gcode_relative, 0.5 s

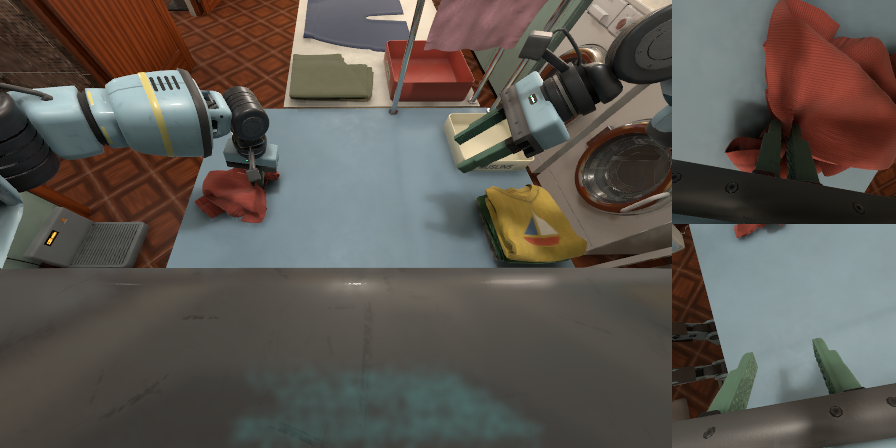R 465 -232 1018, 8 57 -82, 99 -16 -2, 61. L 543 212 830, 1 20 -98, 0 98 20, 8. Base. Head 0 63. Camera 165 0 1317, 45 0 -89, 0 -100 0

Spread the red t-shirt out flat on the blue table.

T2 G91 G1 X-0.1 Y2.2 Z10.3 A-0.2 B0.0 C0.0 S7.1
